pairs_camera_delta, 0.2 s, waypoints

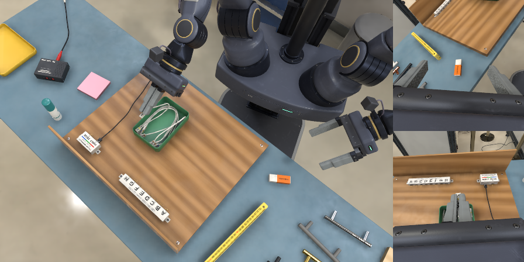R -132 -57 821, -53 81 25, -78 -58 23, 2. L 319 44 820, -82 39 41, 5 -67 74, 110. Camera 870, 4 -42 -91

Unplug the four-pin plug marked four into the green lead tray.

R: position x=+12 y=+36 z=+29 rotation rx=+0.5 ry=+0.5 rz=-0.2 grip=+1 | L: position x=+0 y=+0 z=+0
